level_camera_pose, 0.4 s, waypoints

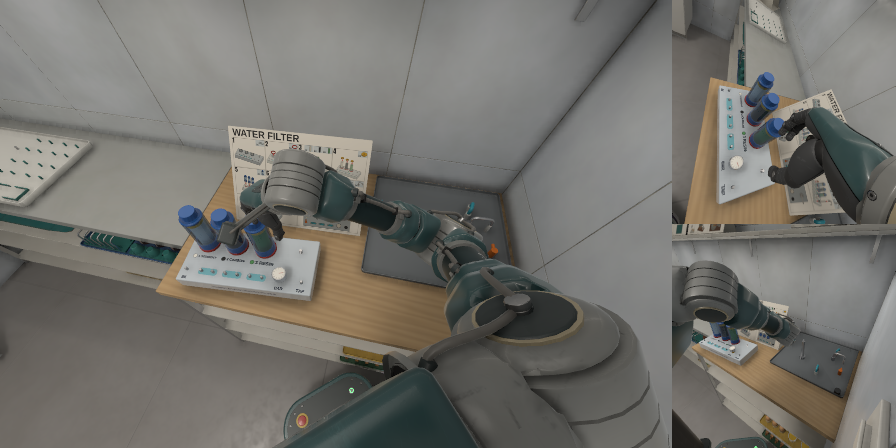R -141 451 301, -1 100 1, -73 -2 68, 50, tips 15 14 124, 24 80 126, 6 79 126, -10 40 66, -21 40 59. Base. Head -27 56. Camera 738, 0 83 56, 100 0 0
R465613325499600501427498568050t500500500i500500500m500500500r500500500l500500500 B500500500 E500500

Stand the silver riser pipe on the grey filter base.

R478597340500600500416500554051r500500499l500499501
